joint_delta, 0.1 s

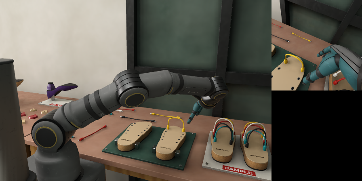R joints 74 55 41 55 12 68 -42, 476 -340 108, 2 45 -89, 100 -5 0, 49, tips 13 -2 106, 12 83 105, 5 37 62. Torso joints 430. Base. Camera -409 -466 454, 89 38 -26, 39 -92 -1

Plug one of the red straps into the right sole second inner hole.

R500500500500500500500512t500492498i500506498m500500499 B500500500
